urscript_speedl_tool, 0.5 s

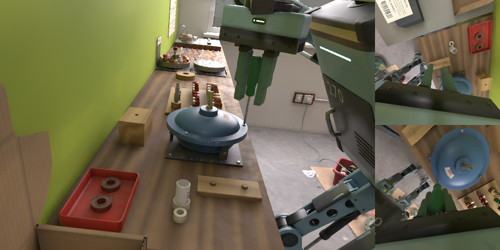R 186 177 715, 1 100 -1, -91 1 40, 27. L 108 129 416, -1 100 1, -84 -1 55, 22. Base. Camera 387, 4 42 91, 100 -9 0

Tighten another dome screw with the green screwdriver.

speedl(in_tool([0.001, -0.002, 0.000, 0.00, 0.01, 2.12]), a=5) # right
rq_move(255) # right
speedl(in_tool([0.000, 0.000, 0.000, 0.00, 0.00, 0.00]), a=5) # left
rq_move(205) # left
set_base([0.000, 0.000, 0.000])
